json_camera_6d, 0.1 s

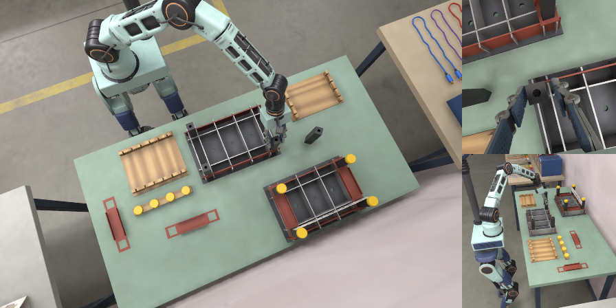R 175 -54 1110, 13 54 83, -93 36 -9, 46. Base. Camera 2031, 2 -22 -98
{"arm": {"position": [0.175, -0.054, 1.110], "rotation": [0.349, 0.758, -0.550, -0.928, 0.360, -0.092], "gripper": 0.046}, "base": [0.000, 0.000, 0.000]}

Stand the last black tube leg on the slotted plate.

{"arm": {"position": [0.176, -0.057, 1.095], "rotation": [0.349, 0.759, -0.550, -0.928, 0.361, -0.092], "gripper": 0.046}, "base": [0.000, 0.000, 0.000]}
